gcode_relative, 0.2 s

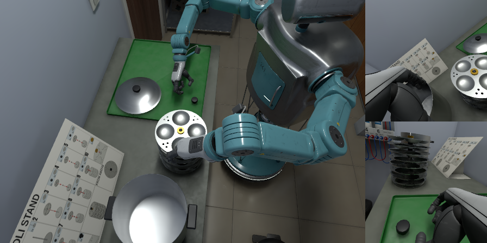R 456 -146 61, -27 48 -84, 87 50 1, 27, tips 16 18 106, 16 76 108, 7 44 74. L 604 301 368, -14 -3 -99, -88 45 11, 96, tips 15 12 123, 21 -106 124, 4 -106 125. Base. Camera 717 536 989, -17 -49 -86, -93 36 -2

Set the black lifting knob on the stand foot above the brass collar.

T1 G91 G1 X-0.5 Y-0.7 Z-1.5 A-0.2 B0.4 C0.2 S26.9
